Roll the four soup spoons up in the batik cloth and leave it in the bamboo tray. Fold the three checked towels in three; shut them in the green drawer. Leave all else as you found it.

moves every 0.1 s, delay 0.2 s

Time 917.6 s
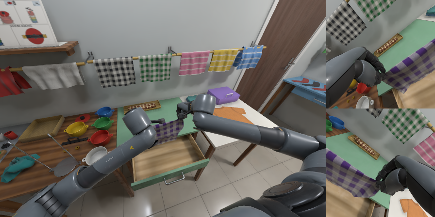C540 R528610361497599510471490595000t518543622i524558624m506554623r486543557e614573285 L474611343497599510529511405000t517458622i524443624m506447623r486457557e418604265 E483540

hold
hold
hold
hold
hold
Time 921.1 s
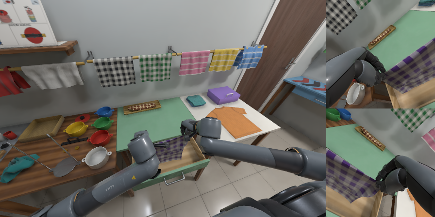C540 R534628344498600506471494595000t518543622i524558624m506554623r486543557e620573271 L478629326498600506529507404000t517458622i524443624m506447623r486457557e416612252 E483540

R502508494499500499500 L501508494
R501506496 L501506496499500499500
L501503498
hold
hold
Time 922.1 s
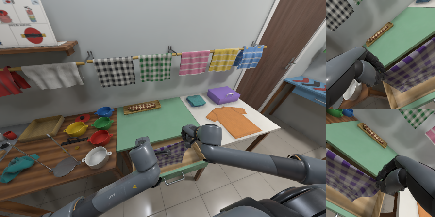C540 R535634340499600505471495595000t518543622i524558624m506554623r486543557e620575268 L480635322499600505529505404000t517458622i524443624m506447623r486457557e416614248 E483540

R498508505 L498508505
R498510507 L498510507
R498511508 L497511508
R498511508 L497510508
R497510508501501501500 L497510508501500500500
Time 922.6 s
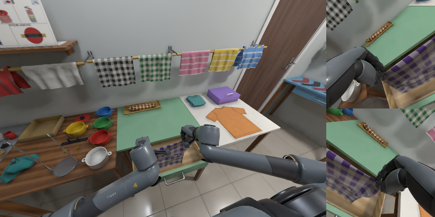C540 R534637342499600505471495595000t518543622i524558624m506554623r486543557e619578269 L479638324499600505529505404000t517458622i524443624m506447623r486457557e416614248 E483540

R497510508 L497510508
R498509509 L497510508
R497509509 L497509509e498497504
R497509509 L497509510
R497510509 L497509509
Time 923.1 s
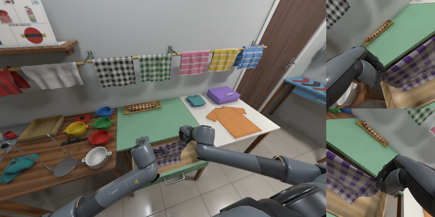C540 R533643347499600505471495596000t518543622i524558624m506554623r486543557e616584271 L478644329498600505529505404000t517458622i524443624m506447623r486457557e415614248 E483540

R497509509 L497509509501500500500
R497508509 L497509509
R497509509501500500500 L497509509
R497509510 L497508510
R497509509 L497508510
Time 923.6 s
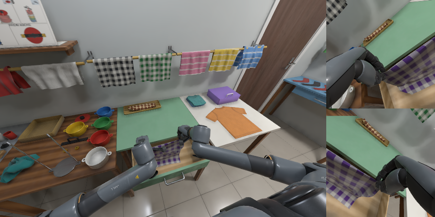C540 R531648352499600505471495596000t518543622i524558624m506554623r486543557e613589273 L476649334498600506529506404000t517458622i524443624m506447623r486457557e415613250 E483540

R497509509 L497509509
R497509509 L497509509501500501500
R497509509501500501500 L498509509
R498509509 L498510508
R498510509 L497509508
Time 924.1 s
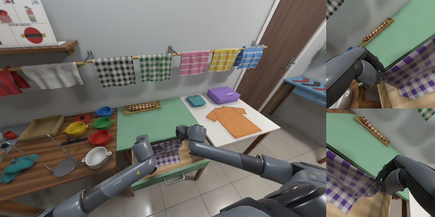C540 R530653357499600506471494596000t518543622i524558624m506554623r486543557e609593276 L474654339498600506529507404000t517458622i524443624m506447623r486457557e416613251 E483540

R497509509 L497509509
R497509509 L497509509
R497509509 L497509509501500500500
R497509509501500500500 L497509509
R497509508 L497509509
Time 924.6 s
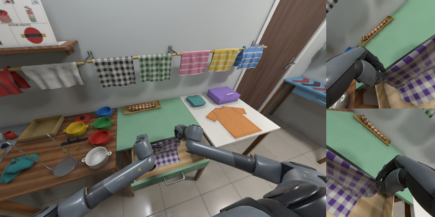C540 R528658362498600507471493596000t518543622i524558624m506554623r486543557e605597278 L473659344497600507529507404000t517458622i524443624m506447623r486457557e418613253 E483540

R497510508 L497509509e500497505
R497510509 L497509509
R497509509 L497509509501500500500
R498508508 L498508508
R498507507 L498507507
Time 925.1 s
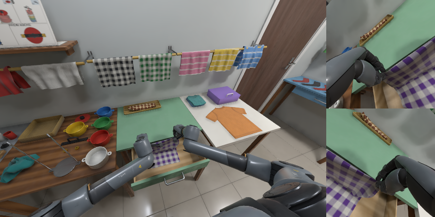C540 R527663367498600507471492595000t518543622i524558624m506554623r486543557e601600280 L471664349497600507529508405000t517458622i524443624m506447623r486457557e419612255 E483540

R498505506 L498506505
R499504504 L499504504
L499502502
R500500500501500500500
hold
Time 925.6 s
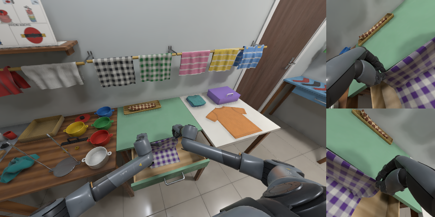C540 R526667370498600507471492595000t518543622i524558624m506554623r486543557e598602282 L471668353497600508529509405000t517458622i524443624m506447623r486457557e421612257 E483540

hold
hold
hold
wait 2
R500502500 L500502500
R500505500 L500505500
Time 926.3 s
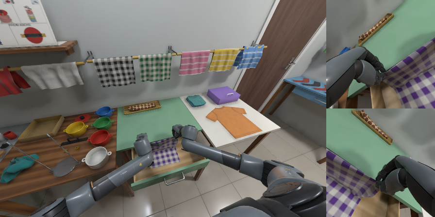C540 R526667370498600508471492595000t518543622i524558624m506554623r486543557e598602282 L470668353497600508529509405000t517458622i524443624m506447623r486457557e421612257 E483540

R500508498 L500508500
R501510497501500501500e500502497 L500509498501501500500
R501509495 L502509495
R502508493501501500500 L502508494502500501500
R503507492501501500500 L502508493
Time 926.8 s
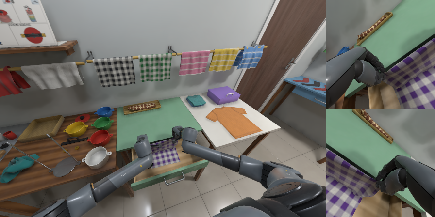C540 R526671370498600509471491595000t518543622i524558624m506554623r486543557e597603281 L471671352497600509528509404000t517458622i524443624m506447623r486457557e421612256 E483540

R503508492501500501500 L502508493501500500500
R502508493502500501500 L502508493501501500500
R503508492 L502508493
R503507492501501500500 L502508492501500500500
R503508492501501500500 L502508492502500501500
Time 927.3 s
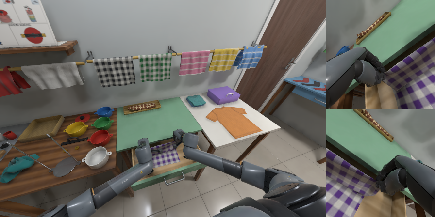C540 R527675365497599511472488595000t518543622i524558624m506554623r486543557e598606276 L472676349497599511527512405000t517458622i524443624m506447623r486457557e422614253 E483540

R503508493 L502508492
R503507492501500501500 L502507493
R502507492502500501500 L502508493501500500500
R502508492 L503508492e499501497
R503508492501501500500 L503508492501501500500
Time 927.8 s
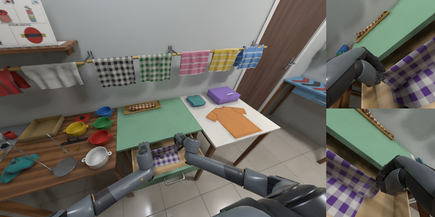C540 R529679361496599513472486595000t518543622i524558624m506554623r486543557e598608271 L473680345496599513527514405000t517458622i524443624m506447623r486457557e422616250 E483540

R503508493501501500500 L501507493502501501500
R503508493502500501500 L501508493
R503508492502500501500 L502508493502500500500
R503508492i499486495 L502509492502500500500
R503508493502501500500 L502509492
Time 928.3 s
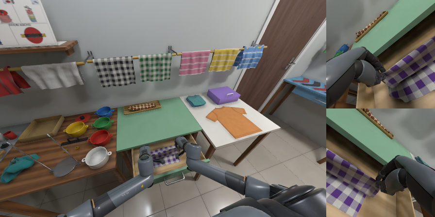C540 R530684357495599516473484595000t518543622i524558624m506554623r486543557e598610265 L474684341495599516526517405000t517458622i524443624m506447623r486457557e422617248 E483540

R502508493 L502508493501500501500
R503508493502500501500e498503490 L502508493502500501500
R503508493502500501500m500492496e498503490 L502508493
R503509493e497504489 L502508493502500500500
R503508493501501500500e496504489 L502508493
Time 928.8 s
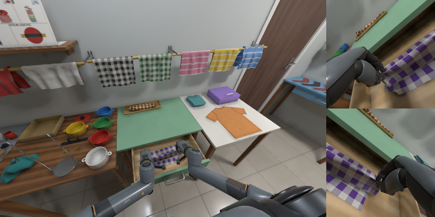C540 R531688353494598519474480594000t518543622i524557625m506553623r486543557e596613259 L475689337494598519526520406000t517458622i524443624m506447623r486457557e423619245 E483540

R502506494502501500500e497504490 L501507494501501500500
R502505495e497503492 L501505496501501501500
R501503497 L500503497
R501502499 L500502498
hold
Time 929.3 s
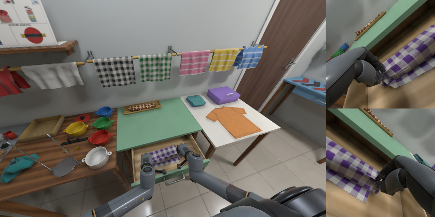C540 R532692350494598521474478594000t518543622i524557625m506553623r486543557e594615254 L476693334493597522525523406000t517458622i524443624m506447623r486457557e424620243 E483540

L500500500
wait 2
R501500499 L500500499
R501501497 L501501498
R501502496 L502503496
R501503495 L502504495499500500500
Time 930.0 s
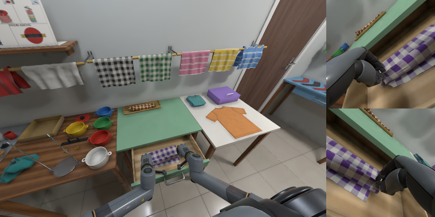C540 R532692349494598521474478594000t518543622i524557625m506553623r486543557e594615253 L476693333493597521525522406000t517458622i524443624m506447623r486457557e424620243 E483540

R501503495 L502504495
R501504495499500500500 L502503495
R501504495 L502504495499500499500
R502504494499500500500 L502504496
R502504494499500500500 L501504496499500500500
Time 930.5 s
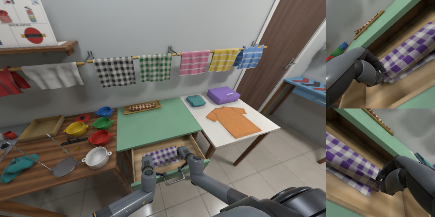C540 R533694347494598520474479594000t518543622i524557625m506553623r486543557e594616251 L478695331493598520525521406000t517458622i524443624m506447623r486457557e425621242 E483540

R501504495498500500500 L501505495498501500500
R501504496498501499500 L501505496
R501504497 L501504497498500499500
R500503497499500500500 L500503497
R500502498
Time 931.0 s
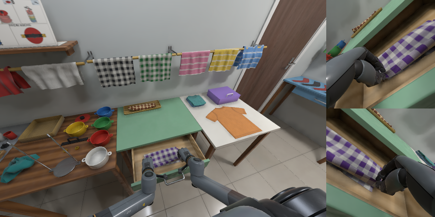C540 R534697344495598518475482595000t518543622i524557625m506553623r486543557e594615250 L478698328494598518525519405000t517458622i524443624m506447623r486457557e425621241 E483540

L500501499
hold
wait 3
R500500500499500499500 L500500500499500500500t503479491m500509496
R500500499498500499500t501513495i499490497m500496498r500499502 L500500500499500499500t502486495i499508497m500505498r500501502
R500500499498500499500t499499500i500499499m500503500r500499505 L500499499499500499500t500500499i500500499m500497500r500502506
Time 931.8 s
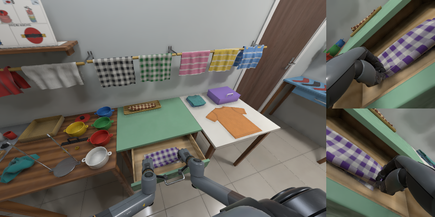C540 R534697343495598517475482595000t518543622i524557625m506553623r486543557e594616250 L478698328495598517525517405000t517458622i524443624m506447623r486457557e425621240 E483540

R500500499t499493502i500501500m500505502r500498509 L500500499498500500500t500506501i500498500m500495501r500501506
R500500499499500500500t499486502i501507500m500511502r500499508 L500500499498500500500t500513501i501493500m500489501r500501506
R500500499498500500500t499487501i501508500 Lt500513502i501492501m500490502r500501505
Rt500493500i500505500m500505500 L500500499t500507501i500495501m500495501
Lt500501500i500499500
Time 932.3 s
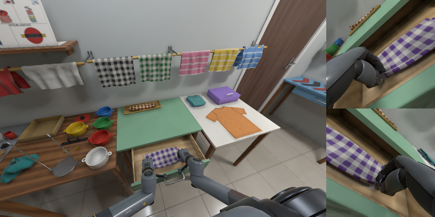C540 R534698343496599514475485596007t517536624i525559625m506559625r487540565e595615252 L479698327496599514525514404007t517464623i525440624m506441624r487459563e425621241 E483540

R500500499 Lm500501500
Rt500501500
hold
hold
R501496499 L500496499
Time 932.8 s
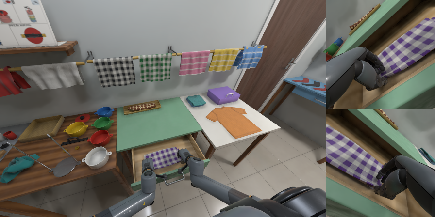C540 R534697342496599513475487596018t517529623i525564625m506564625r487541567e595614252 L479698327496599514525514404018t517470624i525436624m506436625r487460567e425621240 E483540

R502491499 L500492498
R502487499 L499487498e491497500
R502484500 L498483499
R502483502 L496482501
R501482504t500499500 L496483502
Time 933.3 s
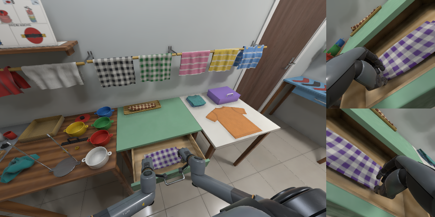C540 R535693342496599513475486596018t517530623i525564625m506564625r487541567e598613252 L478694327496599514525515404018t517470624i525436624m506436625r487460567e423621240 E483540

R501482505e510490510 L496483503
R501482506500499499500t500498500i500501500m500501500e511489511 L496483504t499502500i500498500m500498500
R501483506500498500500 L496483504
R501483506500497500500t500498500i500503500m500503500 L495483504t500503500i500497500m500497500
R501483506500497500500t500498500i500502500m500502500 L495482504499501500500
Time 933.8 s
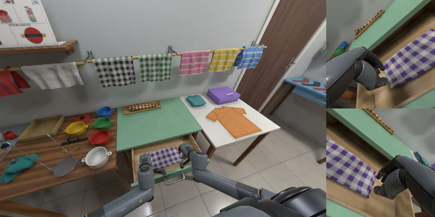C540 R535683345497599513474487596020t517529624i525565625m506565625r487541567e603608256 L476684328496599514525514404020t517471624i525435624m506435625r487460567e419619240 E483540

R501483506500497500500t500498500i500502500m500502500 L496483505t500502500i500498500m500498500e492494504
R501483507500497500500t500498500i500502500m500502500 L495484506t500502500i500498500e492494505
R501483507500497500500t500498500i500502500m500502500 L495483506t500502500i500498500m500498500
R500485507500498500500t500498500i500502500m500502500 L495485505
R500487506500498500500t500498500i500502500m500502500 L496487505500501500500t500502500i500499500m500498500
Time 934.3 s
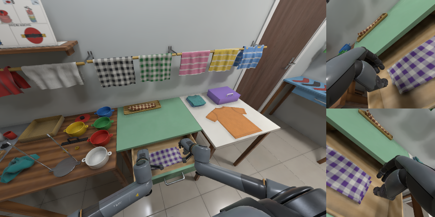C540 R536674348496599513469486594026t517526624i525568625m506568625r487541567e608601260 L473675331496599513524514404026t517474624i525432624m506432625r487460567e415617241 E483540

R500490505 L497490504i500499500
R500493504500499500500 L498492503
R500496502
hold
hold
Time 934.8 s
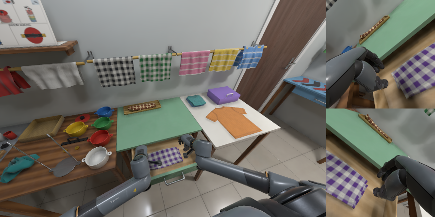C540 R536669351496599513466486593030t517524623i526570625m506570625r487541567e610597264 L472669333496599513523514404030t517476623i526430625m506430625r487460567e413615242 E483540

E501503
E507519
E516547
E525576
E530590
E527581
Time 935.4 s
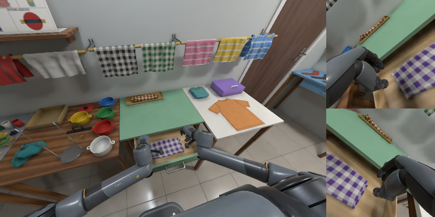C547 R541666351496599513470487594030t517524623i526570625m506570625r487541567e612595261 L476667335497599513520514403030t517476623i526430625m506430625r487460567e414613247 E485546

E518554
hold
hold
hold
hold
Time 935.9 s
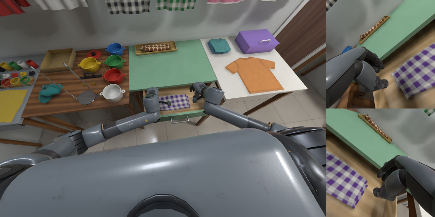C566 R554660351498599513481487597030t517524623i526570625m506570625r487541567e615588254 L488661342498599513509514401030t517476623i526430625m506430625r487460567e416607262 E491566

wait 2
B501500499
B510500492
B525500479
R501502502 L500501503500500500500 B536499468
L500503505 B538499466
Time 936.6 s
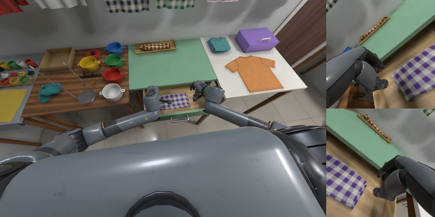C566 R554659352498599514481486597030t517524623i526570625m506570625r487541567e615588256 L488660343498599514509514401030t517477623i526430625m506430625r487460567e416607262 E491566

B530499474
B515500489
R499496495
hold
hold
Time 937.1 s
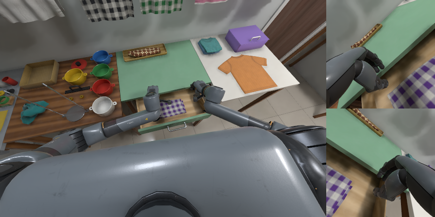C566 R555660350498599513481487597030t517524623i526570625m506570625r487541567e615588252 L488661342498599513509513401030t517477623i526430625m506430625r487460567e416606260 E491566

hold
L500502503
hold
hold
E500498
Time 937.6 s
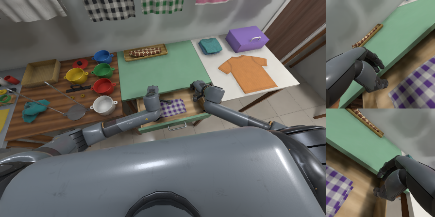C566 R554660351498599513481487597030t517524623i526570625m506570625r487541567e615588253 L488661342498599514509514401030t517477623i526430625m506430625r487460567e416606261 E491566

E503482
E506455
E510430
E511422
E509437
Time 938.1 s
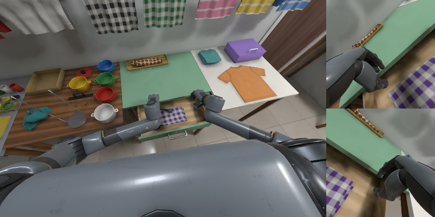C560 R556662348498599513482487597030t517524623i526570625m506570625r487541567e615590250 L489662341499599514507514401030t517477623i526430625m506430625r487460567e416608261 E492560

hold
hold
hold
hold
hold
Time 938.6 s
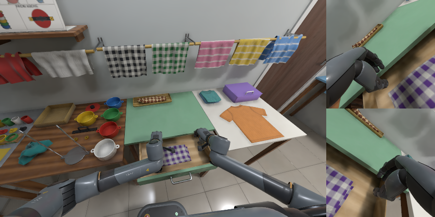C545 R561667342498599513486487598030t517524623i526570625m506570625r487541567e616595242 L494668337499599514503514401030t517477623i526430625m506430625r487460567e418613260 E494545

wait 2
R500499503501498497500 L498499503500502503500
R501497506502496494500 L497497505501504506500
R503496510503494492500 L495495508502507509500
R504494513504493489500 L494494511502509512500
R505493514504492488500 L494493512502510513500
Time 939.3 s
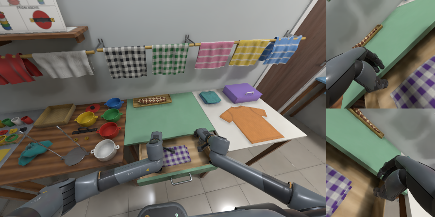C545 R561666344502599515482486597030t517524623i526570625m506570625r487541567e616595244 L493667339495599515500515401030t517477623i526430625m506430625r487460567e418613262 E494545

R505493514504492488500 L494493512502510514500
R504493514504492488500 L494493512501510514500
R504493513504492487500 L495492512501510513500
R505493514504492487500 L494491513502509513500e499488516
R504493514504492488500 L494491513502509514500e500487516
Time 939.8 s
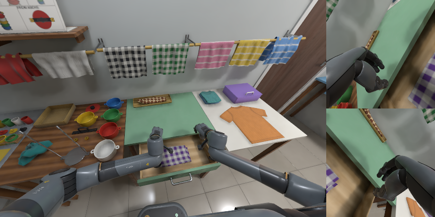C545 R564662351521595523465485593030t517524623i526570625m506570625r487541567e616593251 L489663345475595521478515404030t517477623i526430625m506430625r487460567e417608269 E494545

R503492515504492488500 L494492513502509514500e501488514
R503491515504492487500 L494491513502509514500e501489513
R504491515504493487500 L495491513502509514500e501489513
R503491514504492487500 L495491513501509514500
R503491514504492487500 L494491513501508514500
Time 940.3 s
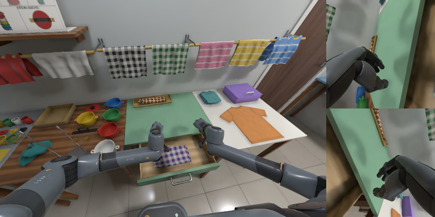C545 R567658360538586535448489585030t517524623i526570625m506570625r487541567e616590258 L485658352456584530458510410030t517477623i526430625m506430625r487460567e417602277 E494545

R503491515504492487500 L494490513502508514500
R502491515504493487500 L495490513502508514500
R502491515504493487500 L495490514501508514500
R502490515504492486500 L495490514501508514500
R501490515504492486500 L495490514502508514500
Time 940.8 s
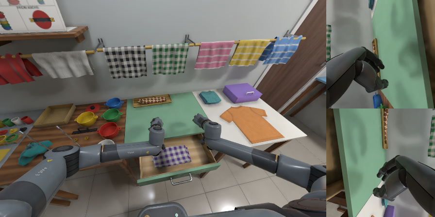C545 R570652369552571547435498576030t517524623i526570625m506570625r487541567e615588264 L482653360441569541443499418030t517477623i526430625m506430625r487460567e418596284 E494545

R501490515504493487500 L495490514502508515500
R500490515504493487500 L496490513501508515500e504486512
R500490515504493486500 L498489514501507515500
R500490515504493486500 L497489514502507515500
R500489516504493486500 L498490513502507515500
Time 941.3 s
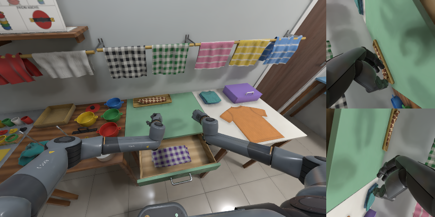C545 R571646378561553559426511567030t517524623i526570625m506570625r487541567e613587270 L479647368431550552433484428030t517477623i526430625m506430625r487460567e420589289 E494545

R499489515504493486500 L497489514502507515500
R498489515505493486500 L497489514501507515500
R498490514505493486500 L497489514502506515500
R498490515504493485500e496494511 L497490513502506515500
R497490515504493485500e495494512 L497489513501506515500
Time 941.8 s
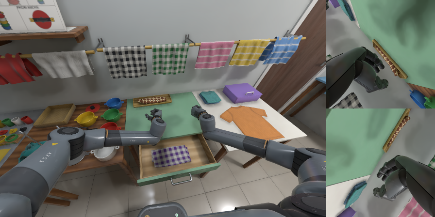C545 R571639386564530571423527558030t517524623i526570625m506570625r487541567e611585275 L477640376428528563431466436030t517477623i526430625m506430625r487460567e423584294 E494545

R496489514505494485500 L499489513501505515500
R496489513505494486500 L499490513502505515500
R496489514505494486500 L500489512502505515500
R496489514505494485500 L500489512502505515500e508489507
R495490513504494485500 L501490513502505515500
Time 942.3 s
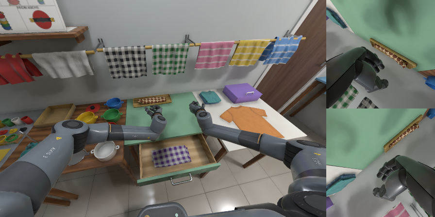C545 R569633395560507580426544551030t517524623i526570625m506570625r487541567e608584281 L476634384430505571437449442030t517477623i526430625m506430625r487460567e426579297 E494545

R495490513504494485500 L501490513501505516500
R495491513505494486500 L500490512501504516500
R494491512506495486500 L501490511502504515500
R493490511506495485500 L502491510502504515500
R492490511505495485500 L502490511502504515500
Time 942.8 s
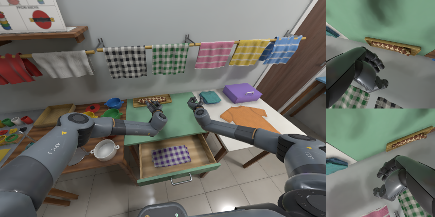C545 R566626402549484586435559548030t517524623i526570625m506570625r487541567e605583286 L477627391439483577449433445030t517477623i526430625m506430625r487460567e431574300 E494545

R492491511505495485500 L502490511502503515500
R491491511505495485500 L503490511502503515500
R491492510505496485500 L503491511502503516500
R492492510506496485500e491496510 L503492510502503516500
R491492510506496485500 L503491509502502515500
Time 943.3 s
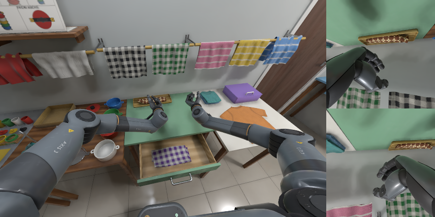C545 R561620409533464587450571549030t517524623i526570625m506570625r487541567e601582290 L479621397452464580466423445030t517477623i526430625m506430625r487460567e436572302 E494545

R490492510506496485500 L504491509502502515500
R490493509506496485500 L504492509502502515500
R489493508506496485500 L505493509502502515500
R489493508506496485500 L505493509502502515500e513498502
R489494507506497485500 L505492508502502515500
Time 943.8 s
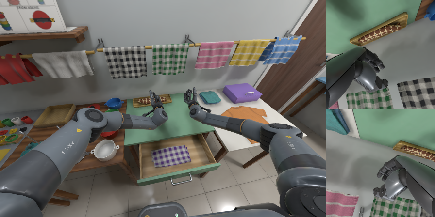C545 R555616414514447584468577554030t517524623i526570625m506570625r487541567e595581295 L481617403468449580487419443030t517477623i526430625m506430625r487460567e442572302 E494545

R488495507506497485500 L505492508503501515500
R488496507506497485500 L506493508503500515500
R488495506506497485500 L506494507502500515500e509511496
R489496506506498485500 L505494507502500515500
R488496506507498485500 L505495507503500515500
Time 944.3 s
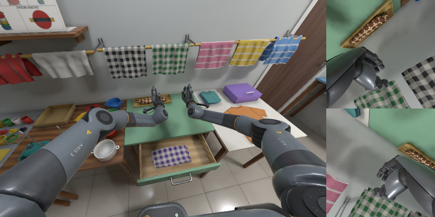C545 R548612418492437577487577562030t517524623i526570625m506570625r487541567e590581300 L485612408486439578509421440030t517477623i526430625m506430625r487460567e449572302 E494545

R487496505507498486500 L506494507503500514500
R488497504506498487500 L506495506502500513500e510512495
R489497504505498488500 L505495505502500512500e508512494
R492498503504498491500 L504497503502500509500e507508495
R494499501503499494500 L503497502501500506500e506504497
